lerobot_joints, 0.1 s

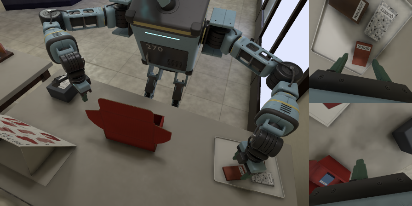R joints 122 52 -97 108 -89 86 -96, 491 -265 135, 0 -1 -100, -48 -88 1, 0. L joints 109 62 -92 79 -91 80 -49, 543 473 63, 0 -1 -100, 91 42 -1, 72. Torso joints 399. Base. Camera 937 205 778, -63 -18 -76, -32 95 4
{"right_j1.pos": 122.2, "right_j2.pos": 52.3, "right_j3.pos": -97.3, "right_j4.pos": 107.8, "right_j5.pos": -88.7, "right_j6.pos": 86.2, "right_j7.pos": -96.3, "right_grip.pos": 0, "left_j1.pos": 109.1, "left_j2.pos": 62.2, "left_j3.pos": -91.7, "left_j4.pos": 78.5, "left_j5.pos": -91.4, "left_j6.pos": 80.4, "left_j7.pos": -48.9, "left_grip.pos": 66, "t1.pos": 398.7, "forward.pos": 0.0, "left.pos": 0.0, "turn_left.pos": 0.0}

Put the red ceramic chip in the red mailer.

{"right_j1.pos": 122.2, "right_j2.pos": 52.3, "right_j3.pos": -97.3, "right_j4.pos": 107.8, "right_j5.pos": -88.7, "right_j6.pos": 86.2, "right_j7.pos": -96.3, "right_grip.pos": 0, "left_j1.pos": 106.8, "left_j2.pos": 60.5, "left_j3.pos": -92.2, "left_j4.pos": 76.4, "left_j5.pos": -92.1, "left_j6.pos": 78.2, "left_j7.pos": -49.1, "left_grip.pos": 66, "t1.pos": 398.7, "forward.pos": 0.0, "left.pos": 0.0, "turn_left.pos": 0.0}
